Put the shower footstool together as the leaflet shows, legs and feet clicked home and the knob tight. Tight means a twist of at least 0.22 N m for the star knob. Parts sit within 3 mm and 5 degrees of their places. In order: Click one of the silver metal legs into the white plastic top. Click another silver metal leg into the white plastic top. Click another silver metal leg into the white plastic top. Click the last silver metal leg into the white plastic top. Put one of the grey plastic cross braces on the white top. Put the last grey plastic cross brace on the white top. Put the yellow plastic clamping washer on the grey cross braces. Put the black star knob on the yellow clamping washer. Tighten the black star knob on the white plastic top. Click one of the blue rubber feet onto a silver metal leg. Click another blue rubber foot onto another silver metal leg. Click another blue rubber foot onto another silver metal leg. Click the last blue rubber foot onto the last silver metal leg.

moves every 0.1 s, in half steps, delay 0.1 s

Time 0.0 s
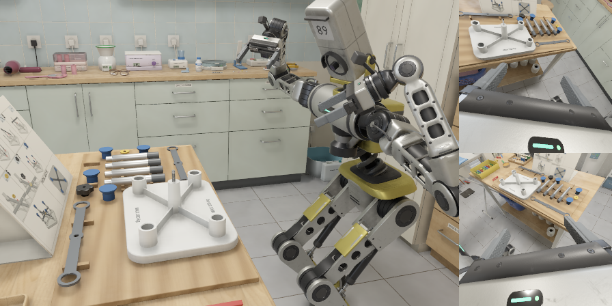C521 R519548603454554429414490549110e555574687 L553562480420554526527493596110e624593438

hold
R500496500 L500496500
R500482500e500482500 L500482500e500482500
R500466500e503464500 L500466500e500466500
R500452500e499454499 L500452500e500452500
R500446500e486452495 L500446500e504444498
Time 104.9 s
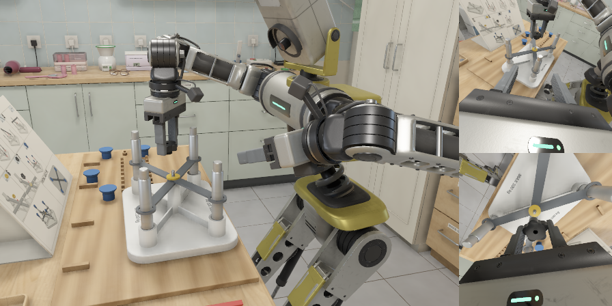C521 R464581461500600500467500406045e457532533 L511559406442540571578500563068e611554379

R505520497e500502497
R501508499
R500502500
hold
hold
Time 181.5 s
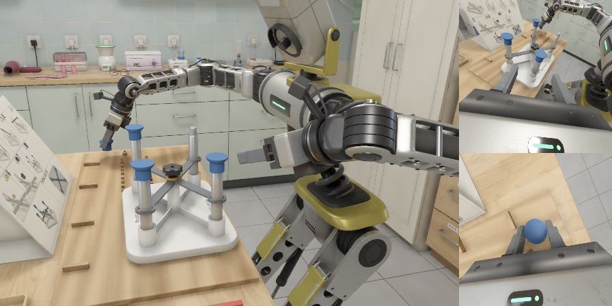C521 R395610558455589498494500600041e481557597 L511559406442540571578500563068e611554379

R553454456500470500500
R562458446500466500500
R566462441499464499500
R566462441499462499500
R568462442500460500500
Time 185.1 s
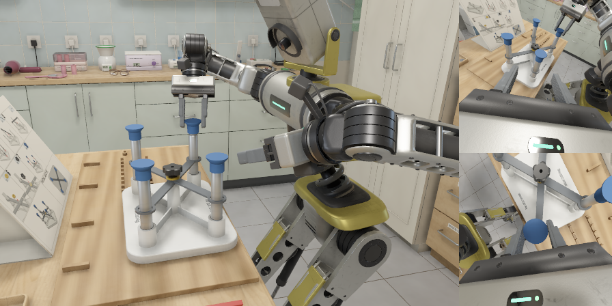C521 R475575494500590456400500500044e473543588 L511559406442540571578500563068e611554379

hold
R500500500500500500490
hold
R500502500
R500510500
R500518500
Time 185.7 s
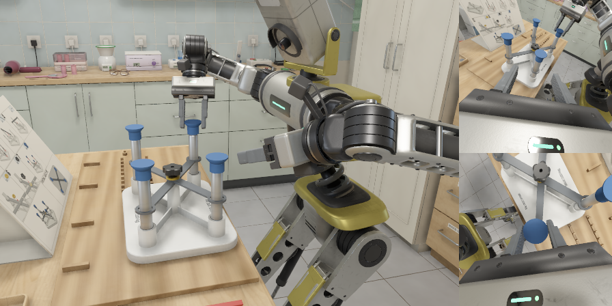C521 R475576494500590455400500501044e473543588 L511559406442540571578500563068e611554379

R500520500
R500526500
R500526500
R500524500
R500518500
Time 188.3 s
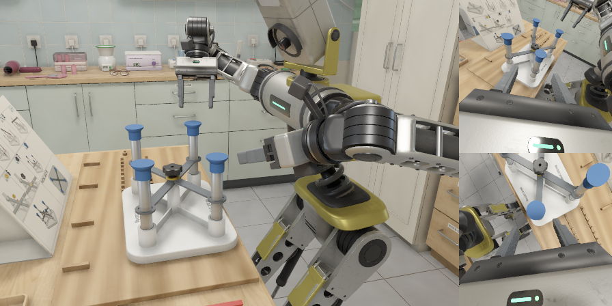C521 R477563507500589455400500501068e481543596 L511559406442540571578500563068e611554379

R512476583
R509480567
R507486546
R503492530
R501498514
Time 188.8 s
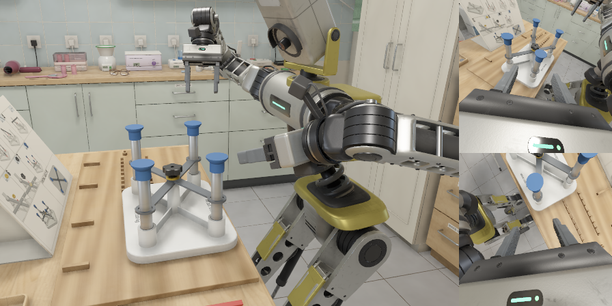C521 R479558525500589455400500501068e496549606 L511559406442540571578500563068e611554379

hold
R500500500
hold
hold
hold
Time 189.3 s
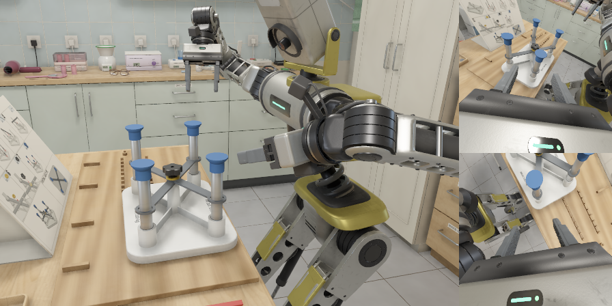C521 R479558526500590456400500501068e497550607 L511559406442540571578500563068e611554379

hold
hold
hold
hold
hold
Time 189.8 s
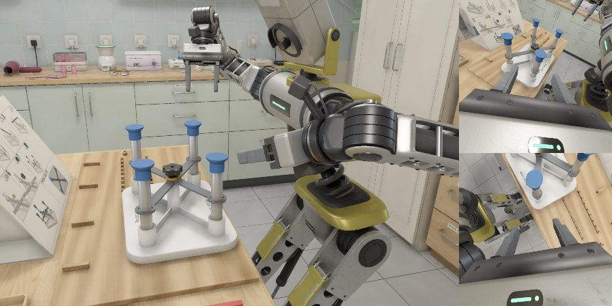C521 R479558526500590456400500501068e497550607 L511559406442540571578500563068e611554379

done
